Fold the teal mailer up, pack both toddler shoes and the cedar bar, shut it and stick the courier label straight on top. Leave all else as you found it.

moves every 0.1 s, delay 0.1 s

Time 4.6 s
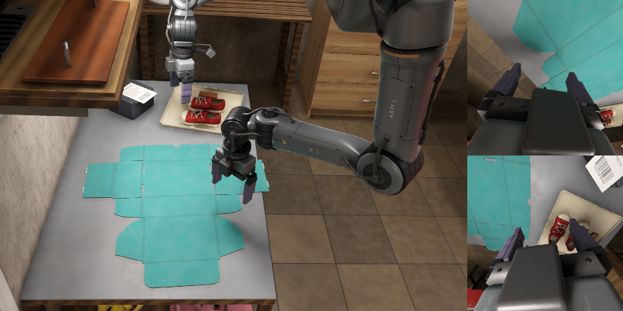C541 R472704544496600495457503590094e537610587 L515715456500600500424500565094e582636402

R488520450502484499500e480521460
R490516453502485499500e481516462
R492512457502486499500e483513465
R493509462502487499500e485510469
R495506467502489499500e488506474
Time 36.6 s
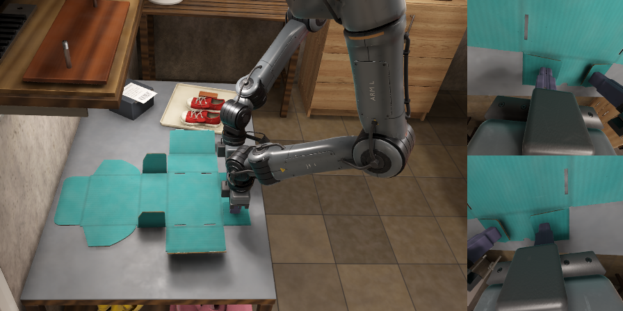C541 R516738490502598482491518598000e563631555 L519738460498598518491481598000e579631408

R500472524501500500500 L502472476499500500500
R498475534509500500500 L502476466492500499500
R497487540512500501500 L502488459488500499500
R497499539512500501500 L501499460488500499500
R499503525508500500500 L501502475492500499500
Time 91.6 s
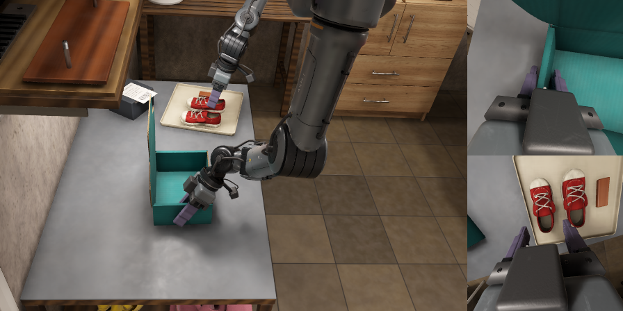C541 R499716562474597504516500599070e548597611 L480736447444579474487523596032e539635406

hold
hold
R500501499
hold
R500500499
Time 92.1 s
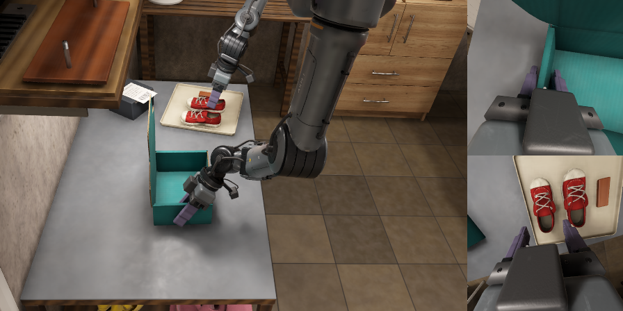C541 R499716562474597504516500599070e548597611 L480736447444579474487523596032e539635406

hold
hold
R500515501e498509494
R500530501500499500500
R500537499
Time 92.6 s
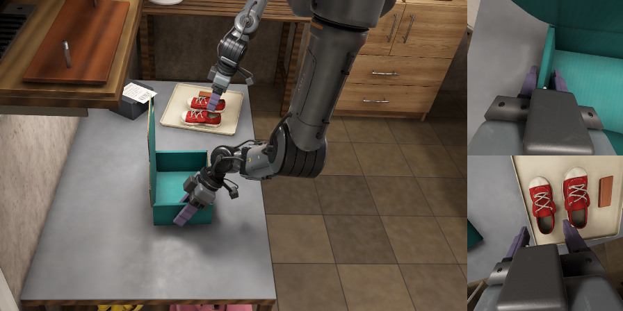C541 R499719562474597504516500599070e548599610 L480736447444579474487523596033e539635406

R500538500
R500532500
R501522500
R501511500
hold
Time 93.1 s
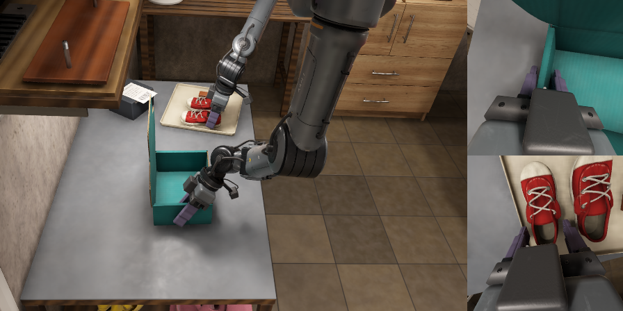C541 R499737562474597504515500599070e549611600 L480736447444579474487523596032e539635406

hold
hold
hold
hold
R500500501
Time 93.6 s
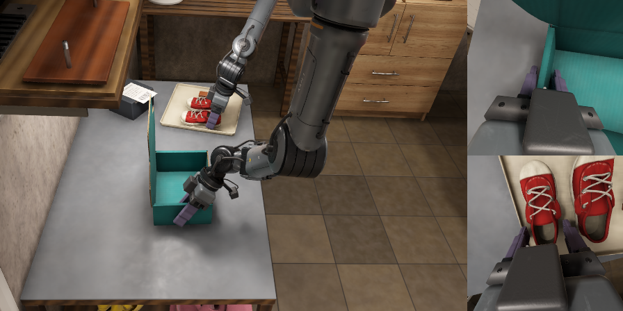C541 R499738562474597504515500599070e549611600 L480736447444579474487523596032e539635406

hold
R500499501
hold
hold
R501501500500500500465 L501482500502500499493
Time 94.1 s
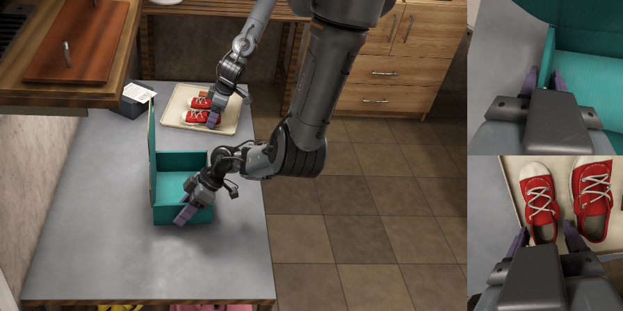C541 R499737562474597504515500599070e549611600 L480736447444579474487523596032e539635406

R501499500 L502463500505500496500
R500488499 L503457495511501492500e504487446
R499478500 L504457494516502488500
R499466499500498500500 L506455486514504487500
R499450498500496500500 L508454474507507487500
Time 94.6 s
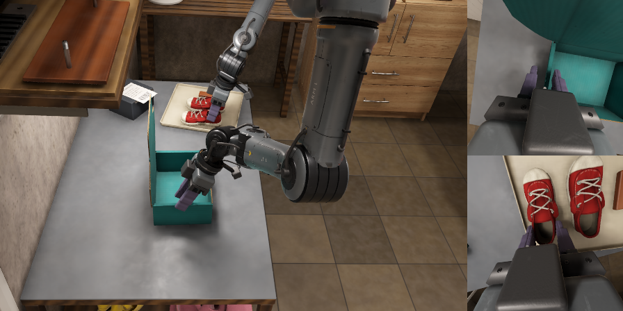C541 R499730562474597504515500599042e549608603 L482716446455589491490506599030e543630385

R495451493501490500500 L507458468501510489500
R489469484502480501500e485484513 L503464470500513492500
R486485477502473502500 L501469472500514494500
R483492473502468502494 L495477477502520499500
R481496469502462502500 L486488489507530505500
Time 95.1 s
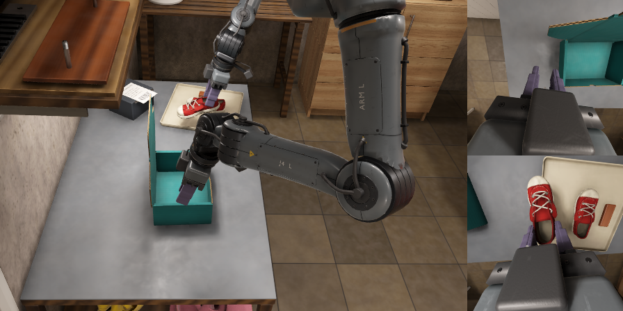C541 R495712554473596497481497598039e544597612 L484696431469595503514502599025e562620370

R478499466502459503500 L480493495511536508500
R478499465502458503500 L478495497512538509500
R480499463503458502500 L479496499513538509500
R480499461503458502500 L480496499513538509500
R481499452502463502500 L480496498513537509500
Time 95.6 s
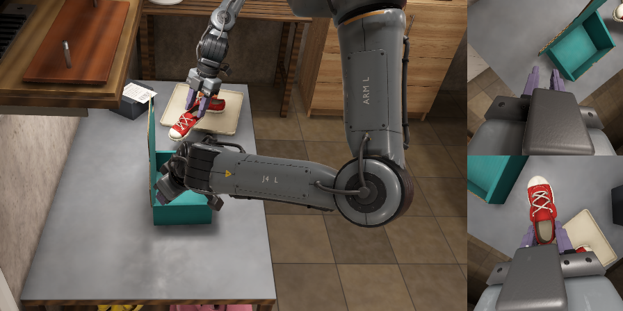C541 R484712534477595481417491555039e533603608 L474693428470585543574492567025e557612359

R483499442501472502500 L481496498512536509500
R485499435501478501500 L485496497511532508500
R486499433501481501500 L489496497509526506500
R487500435501483501500 L492498499506517504500
R488500437501484501500e470522453
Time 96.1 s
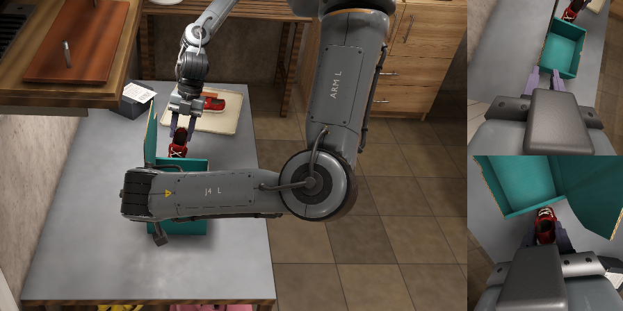C541 R477711504485596474401488512039e520619589 L466691426491572569598496517025e537611358

R491504448501486501500
R493508463500491501500
R497509481500495500500 L501501501500500500500
hold
R500501500499500500500
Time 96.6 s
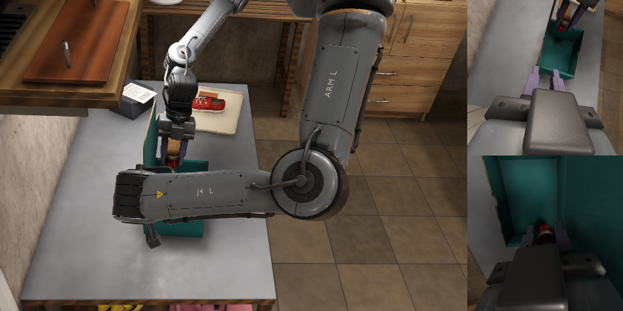C541 R473714480489596473401486490039e509627569 L465691426494570571599498511026e534611359

hold
hold
R498504490500503500500
R494509476500509500500
R494518473499510501500
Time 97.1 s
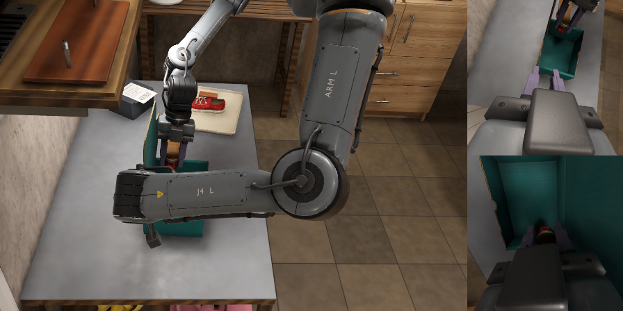C541 R472715477489596474401487494039e509628567 L466691426494570571599498511026e534611359

R497531485
R499538497500502500500
R499537501
R500530501
R500521502
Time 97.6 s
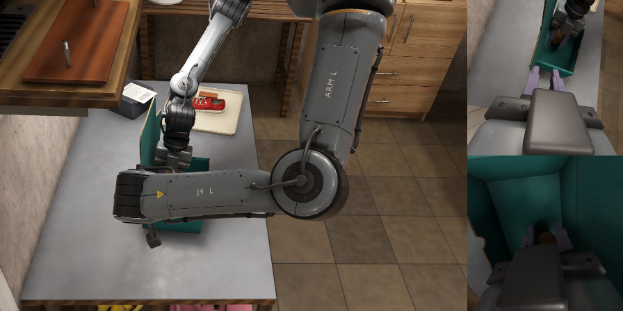C541 R471732470486596474401486501038e509631554 L466691426494570571599498511025e534611359

R500512502
hold
R501502503501500500500
R501502503
R501502502500500500510 L500500500
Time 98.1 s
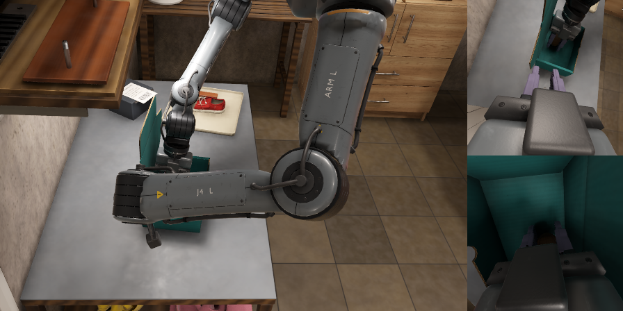C541 R471736470486596474401486501038e509631551 L466691426494570571599498511025e534611359

R501502502500500500508
hold
hold
R500500501
R500486499
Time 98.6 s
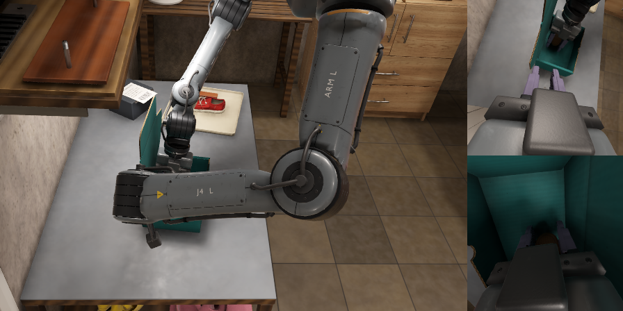C541 R471737471486596474401486501046e509631551 L466691426494570571599498511025e534611359

R500466500
R503453510500502499500
R507448523500506499500
R513460541499510499500e520489550
R519480559499514499500
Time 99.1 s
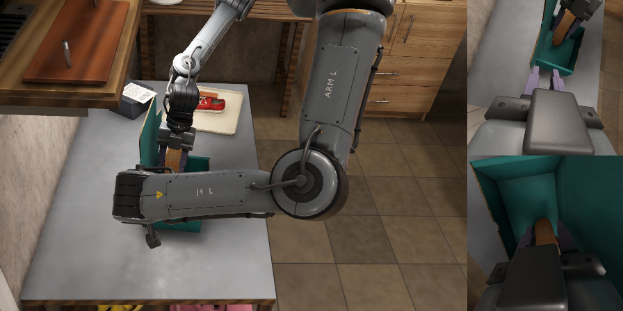C541 R472718475486596475401487506046e512630564 L465691426494570571599498511025e534611359

R522493569499517499500
R523497571499518499500
R522497571498522499500
R522497571498527499500
R521498567498533498500
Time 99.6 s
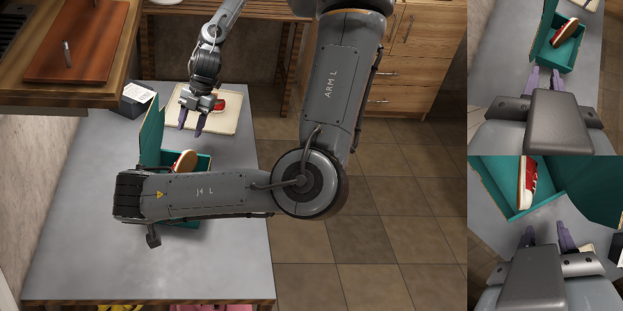C541 R484712515479595479410489543046e527616595 L466691426494570571599498511025e534611359

R518498561497538498500
R516499557497541498500e519471523
R516499556497542497500
R516499556497542498500
R518499556498542498500
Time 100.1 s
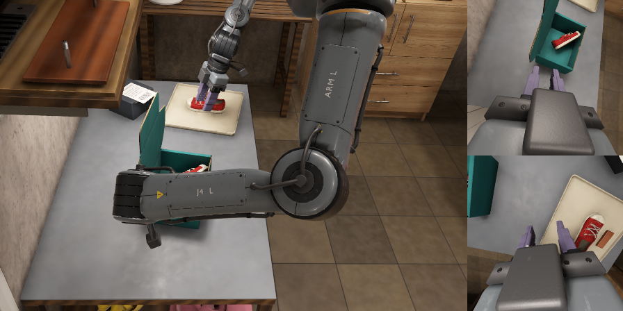C541 R492711549472596493464497593046e539599611 L466691426494570571599498511025e534611359

R519503557498536498500
R518509559498527498500
R516512553499517499500
R513513541
R508510524500501500500
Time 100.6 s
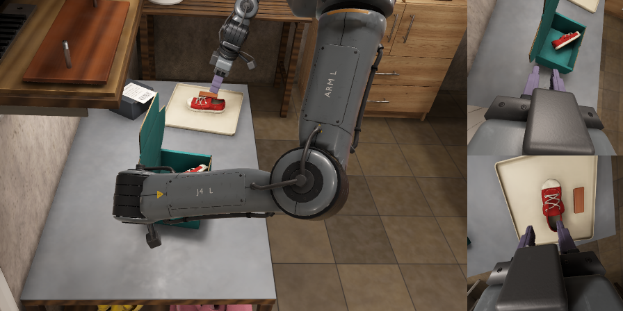C541 R501714579474597504515500599046e543586618 L466691426494570571599498511025e534611359

R503504509
hold
hold
hold
hold
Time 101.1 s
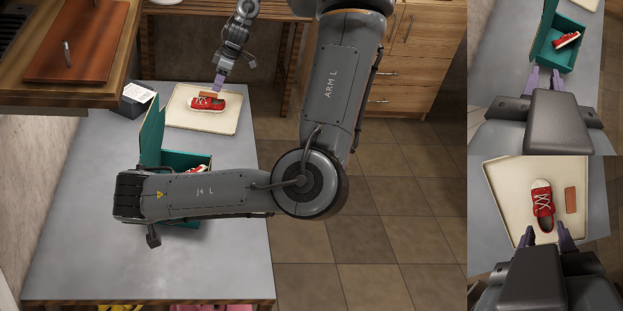C541 R502716583474597504515500599046e543585618 L466691426494570571599498511025e534611359

hold
R500501499
hold
hold
hold
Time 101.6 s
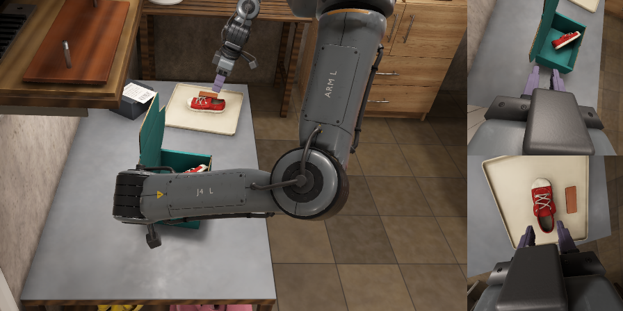C541 R502716583474597504514500599046e543585618 L466691426494570571599498511025e534611359

R497498480501494499524
R494496458502487498500
R491496442503482497500
R490495437503480496500
R490494435503479496500e493533480
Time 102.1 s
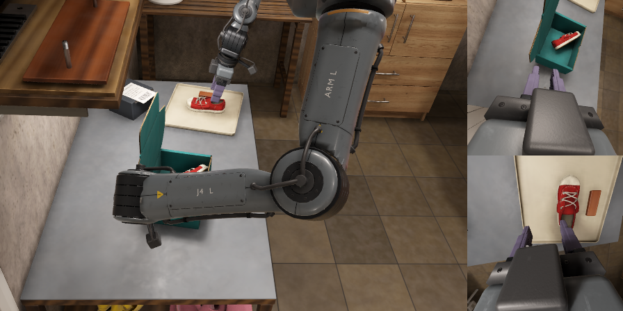C541 R500715564477597502493496600065e544592615 L466691426494570571599498511025e534611359

R490495435504479496500e490536476
R490495434504479496500
R489496434503479497500
R487498435502481497500
R484500436502484497500
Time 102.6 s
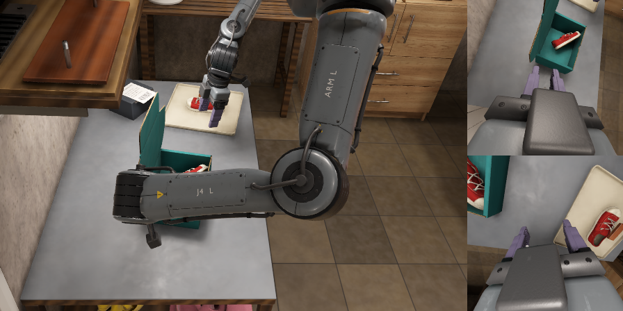C541 R496712531482598501458492590070e540612600 L466691426494570571599498511025e534611359

R482502437502486497500
R481504438502487497500
R480505439502488498500
R481506441502489498500
R485508452501493499500
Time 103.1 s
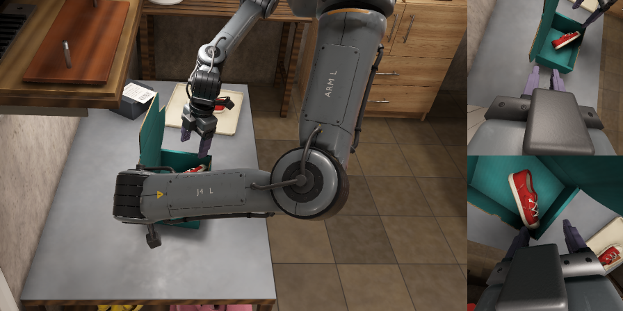C541 R486714493487599501433490573070e530630572 L466691426494570571599498511025e534611359

R490509466
R495506484
R499502495
hold
hold
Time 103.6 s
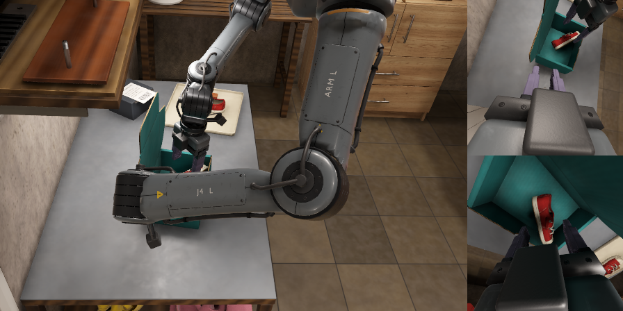C541 R483717480488599502430490570070e523634557 L466691426494570571599498511025e534611359

hold
hold
R500514502494500499500
R500529503489500498500e498498508
R500537504492500498500
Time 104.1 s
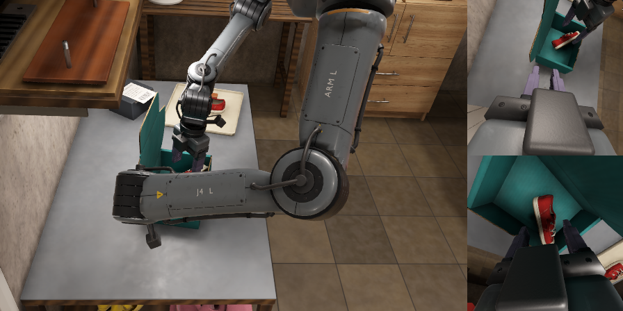C541 R483721480489599495430496571070e524634558 L466691426494570571599498511025e534611359

R499538501
R500533499499500500500
R500524500
R500512501
hold
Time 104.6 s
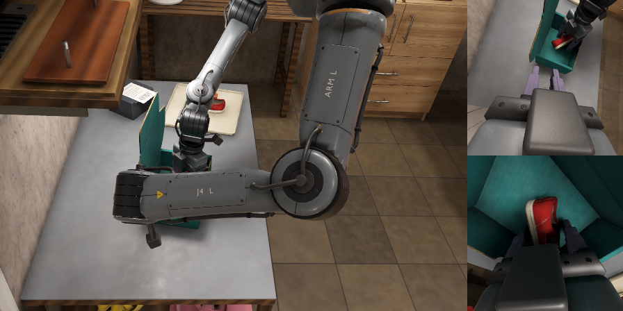C541 R483738481490599491430500571070e520634554 L466691426494570571599498511025e534611359

R500500500
hold
R500500500500500500460
R500500500500500500460
R500500500500500500460
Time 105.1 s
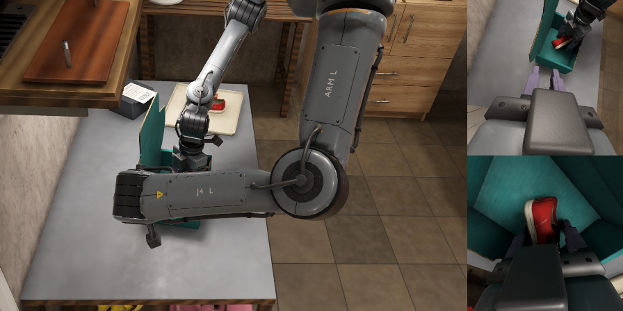C541 R482739481490599491430500571070e520634554 L466691426494570571599498511025e534611359

hold
R500500500500500500460
hold
hold
R500499499
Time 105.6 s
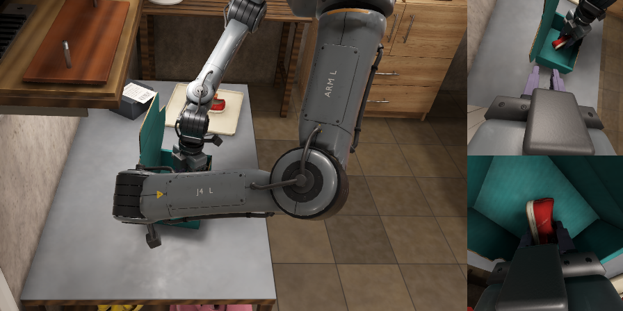C541 R482738481490599491430500571042e520634554 L466691426494570571599498511025e534611359

R499497497
R497493496
R496492496
R497495498
hold
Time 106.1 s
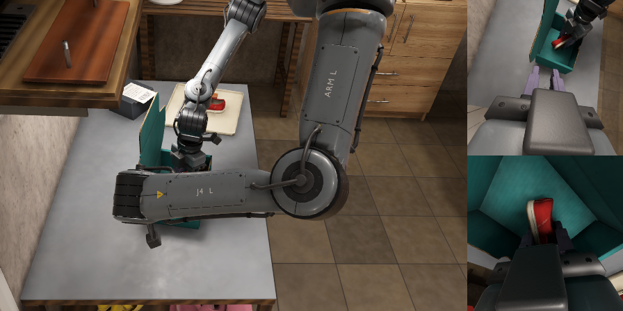C541 R481736480490599491430500571041e520634553 L466691426494570571599498511025e534611359

hold
hold
R501499491499490500500
R503499481499480500500
R504499476500472500500
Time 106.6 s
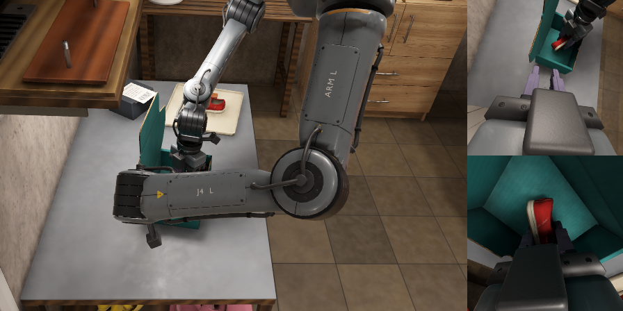C541 R482736477491599489423500563041e519634553 L466691426494570571599498511025e534611359

R507500475501468500500
R508501478500469500500
R508503482500473499500
R506506489500483499500
R504508495500494500500
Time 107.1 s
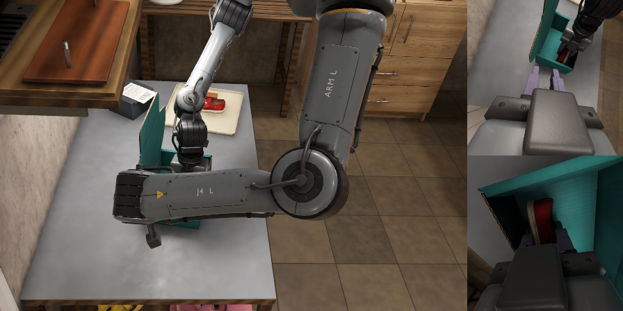C541 R485737465498599486401500515041e509632543 L466691426494570571599498511025e534611359

R503506500
hold
R500501500500500500500
hold
R500501500500500500510
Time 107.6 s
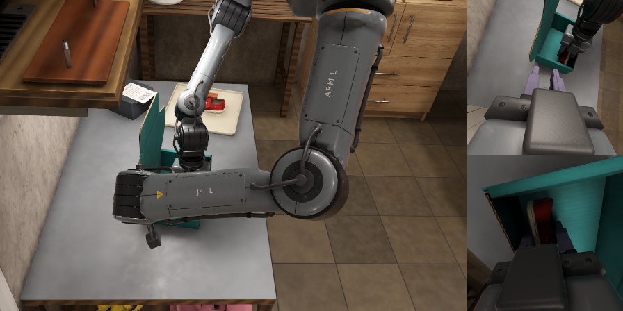C541 R487738465498599486401500512041e509632541 L466691426494570571599498511025e534611359

R500501500500500500507
hold
hold
hold
R499498500
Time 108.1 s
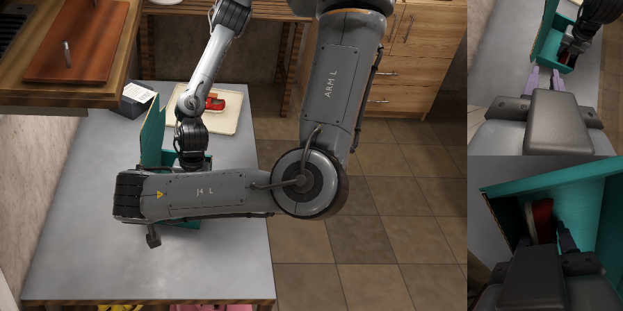C541 R487739465498599486401500512048e509632541 L466691426494570571599498511025e534611359

R498493500
R498476500
R500459503500501500500e501499523
R502449515500503500500
R503449530500506500500
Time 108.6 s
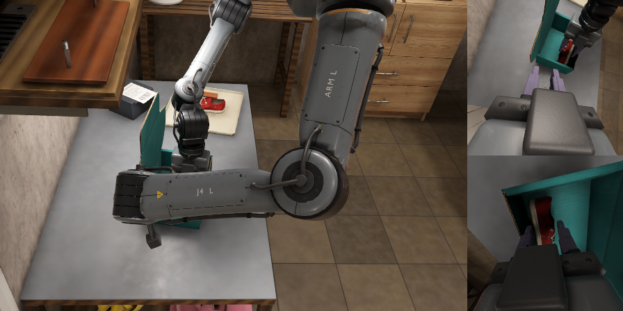C541 R486725466498599486401500513048e509632547 L466691426494570571599498511025e534611359

R506467551500509500500
R508487567500512500500
R509496575500514500500
R509498576500514500500
R509498575500514500500
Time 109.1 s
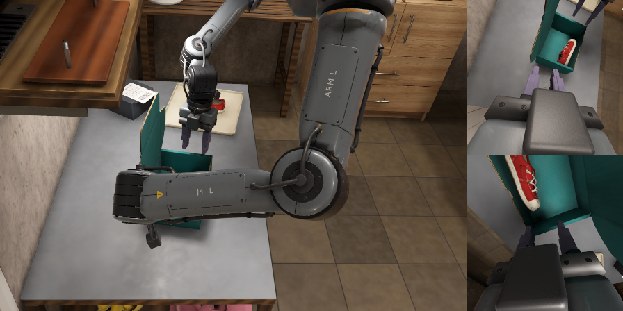C541 R489713498495599486406499533048e520627576 L466691426494570571599498511025e534611359

R508497573499516501500
R507497571499524501500e521460550
R507498569499533501500e521460542
R506498564499538502500e521462533
R505498561499541502500
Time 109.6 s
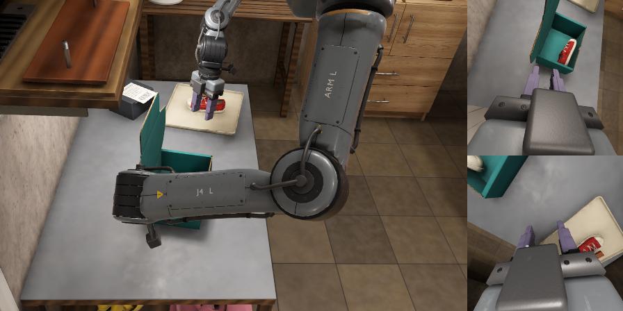C541 R491711537487599489431499572048e532607605 L466691426494570571599498511025e534611359

R504498559499543502500
R505499559499542502500
R506504561499537501500
R506510562500530501500
R505513551500520501500
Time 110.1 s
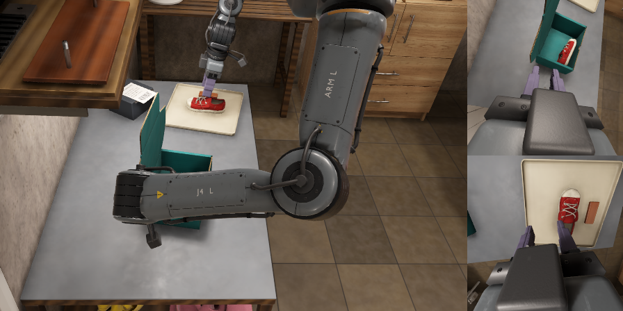C541 R493712571480598500499500600048e539590616 L466691426494570571599498511025e534611359

R504513536500511501500
R502508519500505500500
hold
R500500500
hold
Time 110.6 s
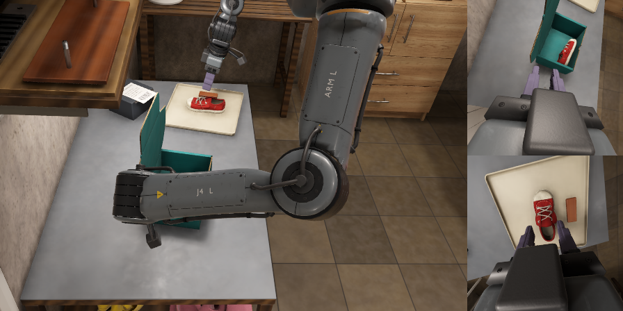C541 R494716584480598503515500599048e540586618 L466691426494570571599498511025e534611359

hold
hold
R501509499500500500534
R501519499500501500500
R501524499
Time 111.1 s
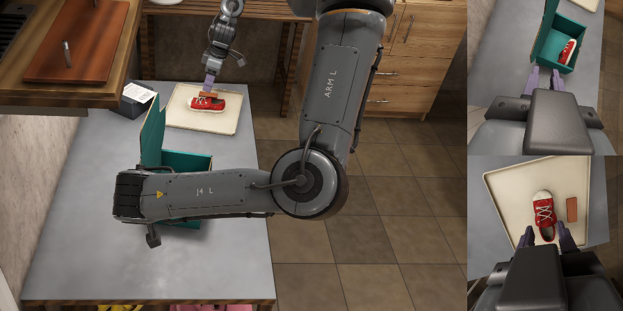C541 R495719584480598503515500599048e540588617 L466691426494570571599498511025e534611359

R501526500
R501527500
R500526499
R500522500
R500518500
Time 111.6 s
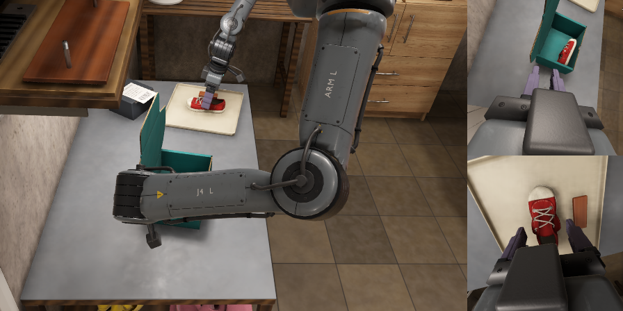C541 R495733584480598503516500599082e543600610 L466691426494570571599498511025e534611359

R500510500
hold
hold
hold
R500500500
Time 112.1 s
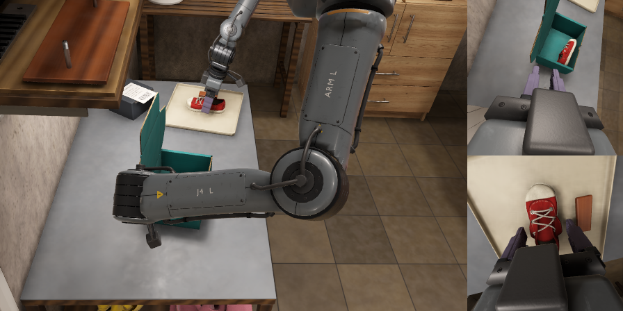C541 R495737584480598503516500599082e543604607 L466691426494570571599498511025e534611359

R500500500500500500460
R500500500500500500460
R500500500500500500460
R500500500500500500461
hold
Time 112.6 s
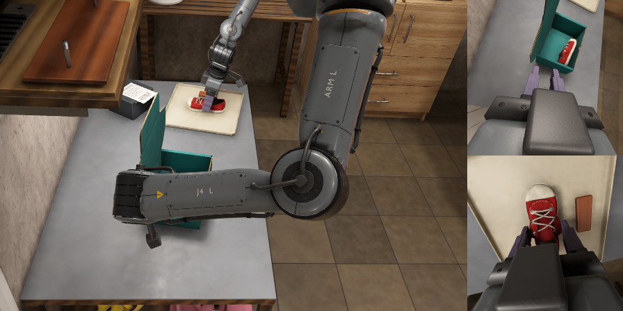C541 R495737584480598503516500599057e543604607 L466691426494570571599498511025e534611359

hold
R500492500e497493506
R500478500e497481514
R499466502e498471520
R500459501e496466522
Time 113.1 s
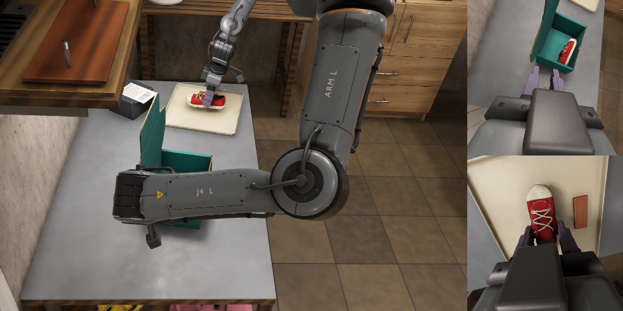C541 R495730584480598503516500599050e542600610 L466691426494570571599498511025e534611359

R500467500
R500484500
R500497499
hold
hold
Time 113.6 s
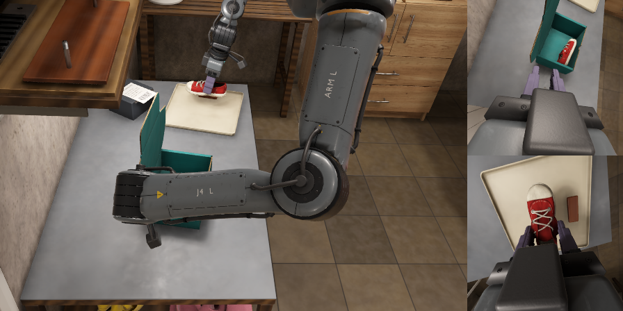C541 R495719584480598503516500599049e541589617 L466691426494570571599498511025e534611359

hold
hold
R500500501
hold
hold
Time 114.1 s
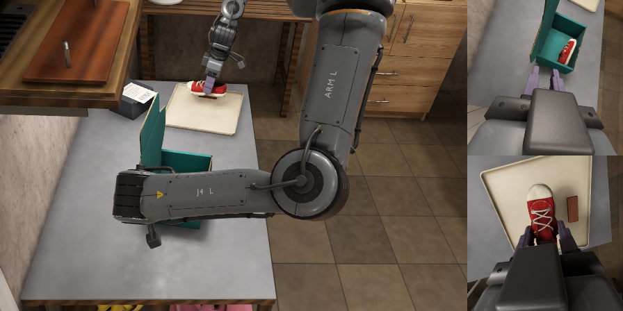C541 R495719584480598503516500599049e541589617 L466691426494570571599498511025e534611359

hold
R500484494500496500500
R498470484501490501500
R495478463502478502500
R494494441503465502500
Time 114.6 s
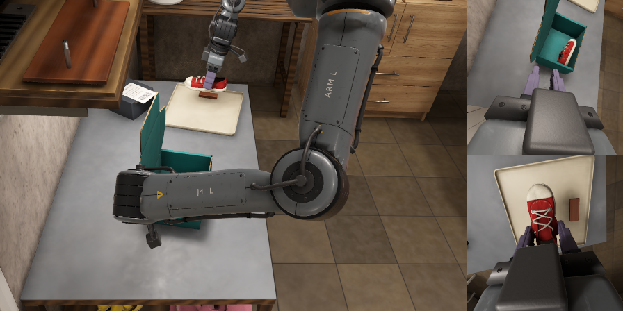C541 R494711580478598502504499600049e539584619 L466691427494570571599498511025e534611359

R493501429503459502500
R492501430503458502500
R492501431503458502500
R492501431503459502500
R489500431502464502500e482535473
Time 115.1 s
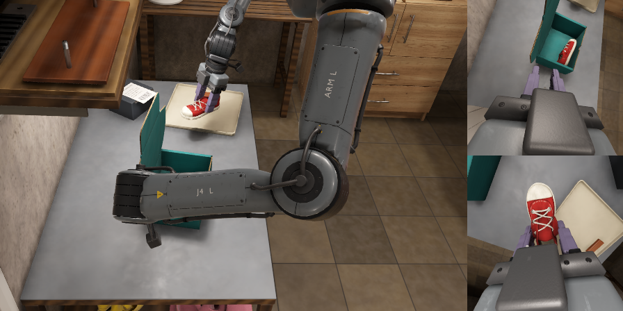C541 R492712541478597490433492574049e538600610 L466691426494570571599498511025e534611359

R485500433502470502500e478535468
R480499436502477502500
R477498436501483501500
R475498437501486501500
R474498437501486501500
